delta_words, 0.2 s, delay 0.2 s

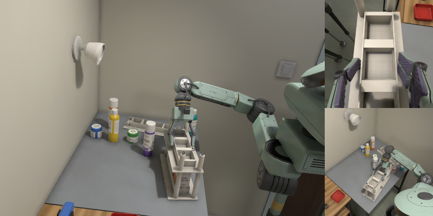R 155 633 1015, 6 82 -57, -99 0 -11, 78. Base. Camera 800, 5 43 90, 99 -11 0

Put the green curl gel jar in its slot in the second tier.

R left 8 up 41 away 21 cw 4 open 5 B500500500
